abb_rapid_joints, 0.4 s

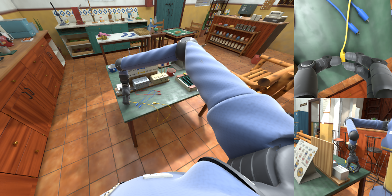R joints 93 17 -110 86 -72 13 -4, 773 4 12, -15 5 -99, -95 27 16, 7, tips 0 -16 159, 15 14 160, -15 14 160. Torso joints 646. Base. Camera 136 -23 703, 67 -17 -72, -24 -97 0
MoveAbsJ [92.8,16.8,-109.9,86.1,-71.8,12.9,-4.4], vmax, fine, tool0;
g_MoveTo 7.0;
Set_thumb [0.0,-15.8,159.0];
Set_index [15.2,13.6,160.0];
Set_middle [-15.2,13.8,160.4];
Set_torso [646.4];
Set_base [0.0,0.0,0.0];

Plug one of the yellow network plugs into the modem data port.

MoveAbsJ [93.8,15.8,-113.3,84.6,-69.2,17.4,-4.9], vmax, fine, tool0;
g_MoveTo 0.0;
Set_thumb [0.0,-8.6,155.1];
Set_index [15.2,7.7,157.0];
Set_middle [-15.2,7.8,157.4];
Set_torso [656.1];
Set_base [0.0,0.1,0.0];
